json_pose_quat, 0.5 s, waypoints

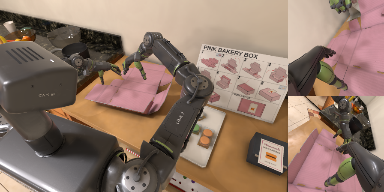R 535 47 189, -1 0 -100, 10 99 0, 96, tips 15 -12 123, 21 104 125, 4 106 125, -13 106 122, -28 104 102. L 585 241 81, 20 -15 -97, -71 66 -25, 96, tips 16 11 123, 21 -106 124, 4 -107 125, -13 -107 122, -28 -104 102. Base. Camera -79 -309 714, 64 33 -69, 40 -92 -7
{"right": {"position": [0.535, 0.047, 0.189], "rotation": [0.003, -0.050, -0.999, 0.001], "gripper": 0.096, "thumb": [0.015, -0.012, 0.123], "index": [0.021, 0.104, 0.125], "middle": [0.004, 0.106, 0.125], "ring": [-0.013, 0.106, 0.122], "little": [-0.028, 0.104, 0.102]}, "left": {"position": [0.585, 0.241, 0.081], "rotation": [0.060, -0.399, 0.908, -0.111], "gripper": 0.096, "thumb": [0.016, 0.011, 0.123], "index": [0.021, -0.106, 0.124], "middle": [0.004, -0.107, 0.125], "ring": [-0.013, -0.107, 0.122], "little": [-0.028, -0.104, 0.102]}, "base": [0.000, 0.000, 0.000]}

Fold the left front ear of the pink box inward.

{"right": {"position": [0.535, 0.045, 0.190], "rotation": [0.004, -0.049, -0.999, -0.001], "index": [0.021, 0.106, 0.125], "ring": [-0.013, 0.107, 0.122], "little": [-0.028, 0.104, 0.103]}, "left": {"position": [0.447, 0.218, 0.109], "rotation": [0.061, -0.447, 0.886, -0.110], "thumb": [0.015, 0.012, 0.123], "middle": [0.004, -0.107, 0.126]}}
